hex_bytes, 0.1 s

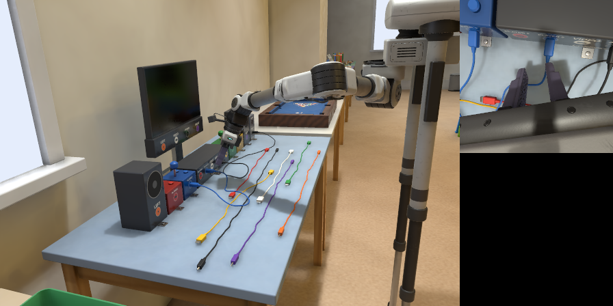R -62 408 1255, -43 90 1, 1 -1 100, 28. Base. Camera 500, -2 29 96, 100 6 0

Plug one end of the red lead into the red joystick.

7E27AD7E887F7E8719BF6800800800
